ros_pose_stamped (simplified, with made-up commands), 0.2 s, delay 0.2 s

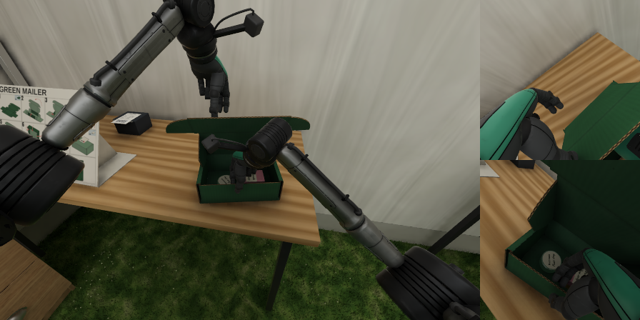R 574 8 851, -6 15 -99, 99 16 -3, 17, tips 15 30 124, 23 62 125, 6 61 125, -10 40 60, -22 40 54. L 654 53 1029, -12 2 -99, -98 13 12, 73, tips 15 -3 124, 24 -91 126, 6 -91 125, -10 -41 65, -22 -39 59. Base. Head 0 21. Camera 206 0 1203, 81 0 -59, 0 -100 0
right_pose: {position: {x: 0.5739, y: 0.0082, z: 0.8513}, orientation: {x: -0.646, y: -0.759, z: -0.039, w: 0.073}}
right_gripper: {position: 0.0173}
right_thumb: {thumb_x: 0.0153, thumb_y: 0.0295, thumb_z: 0.1238}
right_index: {index_x: 0.0234, index_y: 0.0625, index_z: 0.1254}
right_middle: {middle_x: 0.0058, middle_y: 0.0611, middle_z: 0.1247}
right_ring: {ring_x: -0.0097, ring_y: 0.0401, ring_z: 0.0601}
right_little: {little_x: -0.0221, little_y: 0.0403, little_z: 0.0539}
left_pose: {position: {x: 0.6544, y: 0.0530, z: 1.0293}, orientation: {x: 0.656, y: -0.752, z: -0.045, w: 0.039}}
left_gripper: {position: 0.0726}
left_thumb: {thumb_x: 0.0149, thumb_y: -0.0032, thumb_z: 0.1243}
left_index: {index_x: 0.0241, index_y: -0.0910, index_z: 0.1257}
left_middle: {middle_x: 0.0063, middle_y: -0.0907, middle_z: 0.1252}
left_ring: {ring_x: -0.0098, ring_y: -0.0407, ring_z: 0.0654}
left_little: {little_x: -0.0216, little_y: -0.0389, little_z: 0.0594}
base: {forward: 0.0000, left: 0.0000, turn_left: 0.000}
head: {pan: -0.001, tilt: 0.375}

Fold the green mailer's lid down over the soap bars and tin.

right_pose: {position: {x: 0.5458, y: -0.0406, z: 0.8765}, orientation: {x: -0.634, y: -0.768, z: -0.084, w: 0.036}}
right_gripper: {position: 0.0670}
right_thumb: {thumb_x: 0.0153, thumb_y: 0.0030, thumb_z: 0.1242}
right_index: {index_x: 0.0237, index_y: 0.0889, index_z: 0.1254}
right_middle: {middle_x: 0.0058, middle_y: 0.0891, middle_z: 0.1252}
right_ring: {ring_x: -0.0097, ring_y: 0.0402, ring_z: 0.0651}
right_little: {little_x: -0.0211, little_y: 0.0390, little_z: 0.0580}
left_pose: {position: {x: 0.6542, y: 0.0529, z: 1.0283}, orientation: {x: 0.656, y: -0.752, z: -0.045, w: 0.039}}
left_gripper: {position: 0.0746}
left_thumb: {thumb_x: 0.0152, thumb_y: -0.0022, thumb_z: 0.1242}
left_index: {index_x: 0.0241, index_y: -0.0912, index_z: 0.1257}
left_middle: {middle_x: 0.0062, middle_y: -0.0911, middle_z: 0.1252}
left_ring: {ring_x: -0.0098, ring_y: -0.0408, ring_z: 0.0655}
left_little: {little_x: -0.0214, little_y: -0.0388, little_z: 0.0594}
base: {forward: 0.0001, left: 0.0000, turn_left: 0.000}
head: {pan: 0.002, tilt: 0.378}
